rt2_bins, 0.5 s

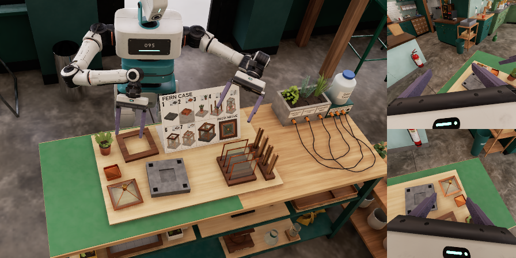R 576 -103 266, 56 -12 -82, -24 -97 -2, 94. L 632 325 455, 72 -50 -48, -55 -83 4, 128. Base. Camera 1706 -90 1600, -65 15 -75, 11 99 11

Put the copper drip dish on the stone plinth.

0 145 106 58 116 122 26 68 145 118 115 149 150 138 0 128 128 128
